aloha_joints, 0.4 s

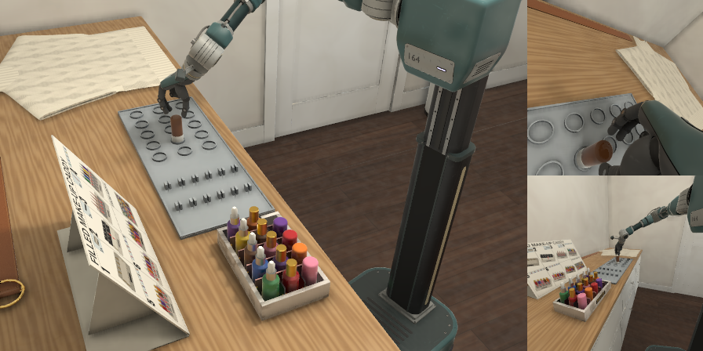R joints 93 85 -121 97 44 -61 99, 444 -553 111, -1 0 -100, 42 -91 0, 38, tips 15 20 125, 24 73 126, 6 74 126, -10 40 66, -21 39 59. Torso joints 819. Base. Camera 1141 661 913, -52 -61 -60, -77 64 2
[1.620, 1.483, -2.115, 1.692, 0.772, -1.067, 1.719, 0.40, 0.015, 0.020, 0.125, 0.024, 0.073, 0.126, 0.006, 0.074, 0.126, -0.010, 0.040, 0.066, -0.021, 0.039, 0.059, 0.819, 0.000, 0.000, 0.000]

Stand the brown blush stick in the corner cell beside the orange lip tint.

[1.601, 1.469, -2.123, 1.678, 0.761, -1.047, 1.745, 0.40, 0.015, 0.021, 0.125, 0.024, 0.074, 0.126, 0.006, 0.074, 0.126, -0.010, 0.040, 0.066, -0.021, 0.039, 0.059, 0.819, 0.000, 0.000, 0.000]
